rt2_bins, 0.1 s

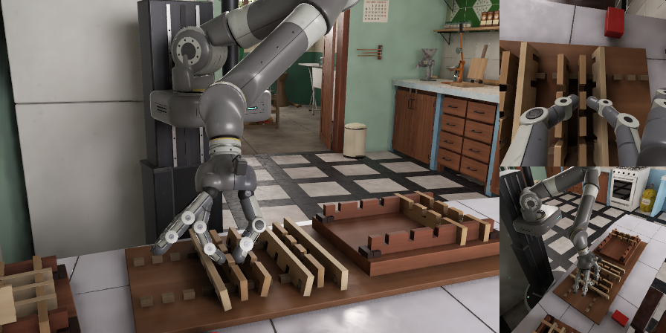R 525 -170 56, 41 -19 -89, -27 -96 8, 12, tips 0 -18 175, 30 124 158, 0 17 177, -30 124 157. Base. Camera 1189 -523 415, -83 50 -26, 51 86 0

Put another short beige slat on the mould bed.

0 128 128 128 128 128 128 255 128 129 128 128 128 128 128 126 127 128 128 128 128 128 128
